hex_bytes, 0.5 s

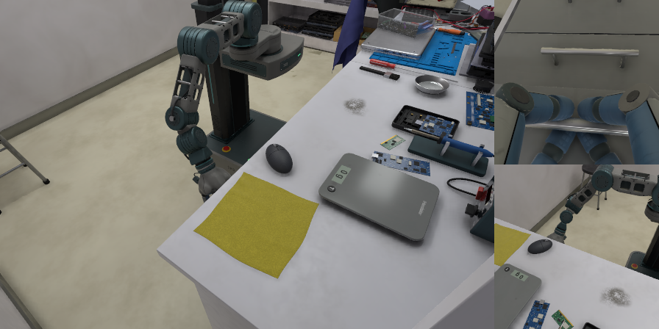R -84 753 556, 41 78 -47, 91 -36 20, 10, tips 0 -17 154, 15 0 153, 0 13 153, -14 0 153. Camera 1266, -3 70 72, 100 4 0

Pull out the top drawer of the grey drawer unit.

A5A5205257FF8017FEFFF800800800800800800800800800800800800
